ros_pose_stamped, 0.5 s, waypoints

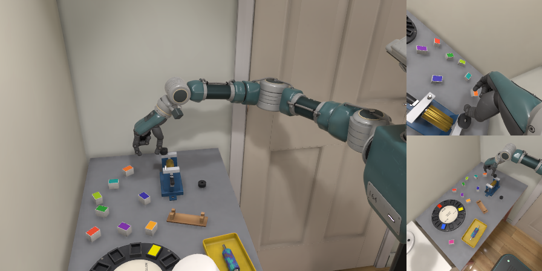R 653 -403 975, 0 0 -100, 100 10 0, 23, tips 20 21 124, 15 76 125, 6 43 74, -10 40 66, -21 39 60. Base. Camera 618 595 1610, -12 -85 -50, -99 14 1
pose: {position: {x: 0.6533, y: -0.4030, z: 0.9749}, orientation: {x: -0.672, y: -0.740, z: 0.001, w: 0.001}}
gripper: {position: 0.0235}
thumb: {thumb_x: 0.0197, thumb_y: 0.0213, thumb_z: 0.1239}
index: {index_x: 0.0149, index_y: 0.0762, index_z: 0.1252}
middle: {middle_x: 0.0059, middle_y: 0.0433, middle_z: 0.0738}
ring: {ring_x: -0.0101, ring_y: 0.0403, ring_z: 0.0661}
little: {little_x: -0.0210, little_y: 0.0390, little_z: 0.0597}
base: {forward: 0.0000, left: 0.0000, turn_left: 0.000}

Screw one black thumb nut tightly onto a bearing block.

pose: {position: {x: 0.6179, y: -0.4115, z: 0.9744}, orientation: {x: -0.634, y: -0.774, z: 0.002, w: -0.001}}
gripper: {position: 0.0298}
thumb: {thumb_x: 0.0137, thumb_y: 0.0159, thumb_z: 0.1247}
index: {index_x: 0.0154, index_y: 0.0757, index_z: 0.1252}
middle: {middle_x: 0.0059, middle_y: 0.0433, middle_z: 0.0727}
ring: {ring_x: -0.0102, ring_y: 0.0405, ring_z: 0.0654}
little: {little_x: -0.0206, little_y: 0.0391, little_z: 0.0599}
base: {forward: 0.0000, left: -0.0003, turn_left: -0.003}
